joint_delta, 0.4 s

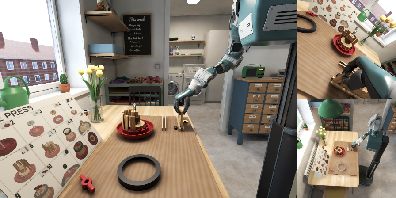R joints -10 58 -44 129 -4 -54 60, 314 -156 871, 0 1 -100, 98 19 0, 4, tips 15 37 124, 23 56 126, 7 56 125, -9 40 61, -20 39 56. Torso joints 846. Base. Camera 254 612 1136, 31 -92 -24, -95 -31 -1

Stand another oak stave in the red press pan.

R524550516589556436503496t503526488i498485494m498488494r500501496l500500498
